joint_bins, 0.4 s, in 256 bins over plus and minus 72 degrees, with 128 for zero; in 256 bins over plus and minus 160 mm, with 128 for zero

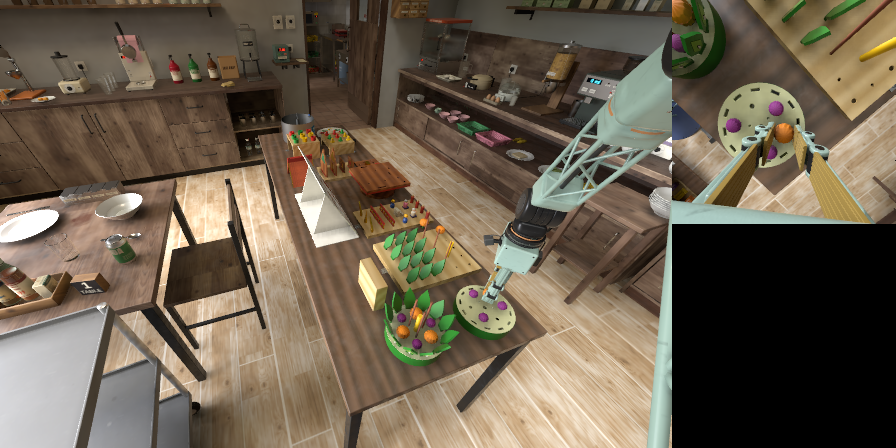R joints -13 48 104 0 28 -81, 783 176 47, 0 0 -100, 100 8 0, 36. Torso joints 153. Base. Camera 48 260 788, 62 45 -64, 59 -80 0

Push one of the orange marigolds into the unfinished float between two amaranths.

128 128 128 128 128 128 67 128 128 128 128
